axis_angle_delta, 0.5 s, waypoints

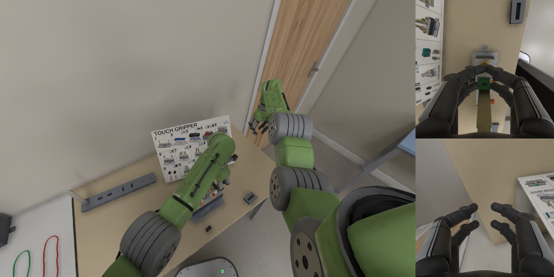R 663 -421 201, 0 0 -100, -1 100 0, 22, tips 18 -19 146, 18 19 147, -18 19 146, -18 -19 146. L 421 -129 175, 0 -1 -100, -94 -35 1, 0, tips 18 7 146, 18 -6 146, -18 -18 146, -18 18 146. Base. Camera 112 -19 815, 66 -14 -74, -21 -98 0

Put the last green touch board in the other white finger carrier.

right rotation: 0.17 -0.99 0.00 0.1; gripper: 2.2; index: 0.0 0.1 0.0; middle: 0.0 0.0 0.0; ring: 0.0 0.0 0.0
left position: -0.1 0.0 -1.4; rotation: 0.22 0.00 0.97 0.2; thumb: 0.0 -0.2 -0.1; index: 0.0 0.4 -0.2; middle: 0.0 0.4 -0.2; ring: 0.0 -0.4 -0.1
base: 0.0 0.0 0.0
